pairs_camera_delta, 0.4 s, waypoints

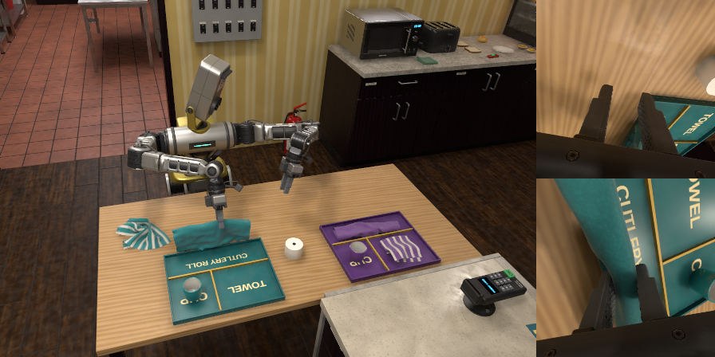R -177 171 1558, 9 98 19, 28 16 -95, 22. L 68 42 1714, -27 92 30, 36 38 -85, 28. Base. Camera 1178, 4 -81 -58

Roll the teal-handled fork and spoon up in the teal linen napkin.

R: position x=+8 y=+39 z=-15 rotation rx=-5.3 ry=+1.0 rz=-1.3 grip=-2 | L: position x=+0 y=+0 z=+0
